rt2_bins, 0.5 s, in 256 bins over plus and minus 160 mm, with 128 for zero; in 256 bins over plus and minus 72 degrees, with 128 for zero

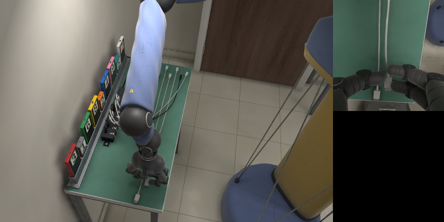R 711 -138 835, 0 -1 -100, -81 59 -1, 5, tips 0 -17 158, 15 6 160, -15 15 160. Base. Camera 896 324 1889, -28 -54 -79, -91 41 4

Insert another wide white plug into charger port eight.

0 117 117 175 134 97 127 255 128 130 128 128 126 128 128 127 128 128 128 128
